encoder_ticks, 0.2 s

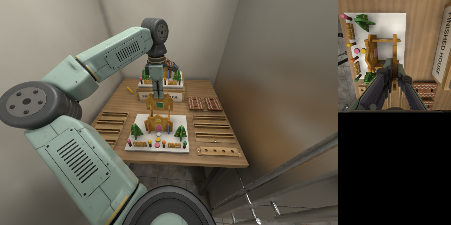R joints -59 114 72 96 64 105 49, 693 49 200, 0 0 -100, 100 -4 0, 8. Torso joints 618. Base. Head 0 43. Camera 239 0 503, 73 0 -68, 0 -100 0
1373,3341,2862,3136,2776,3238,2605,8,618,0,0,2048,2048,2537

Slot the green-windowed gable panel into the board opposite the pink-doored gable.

1369,3332,2868,3148,2784,3228,2603,8,618,0,0,2048,2047,2537
